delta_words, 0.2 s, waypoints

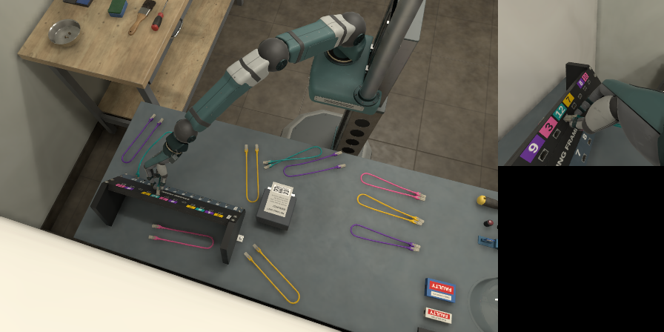R -374 1108 384, -5 73 -68, -98 11 19, 1, tips 15 34 125, 16 56 126, 7 44 63. Base. Camera 2090, -5 93 38, 100 5 0

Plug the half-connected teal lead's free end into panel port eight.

R left 1 down 2 near 1 tipaway 0 close 1t503517494i503482493m500501500
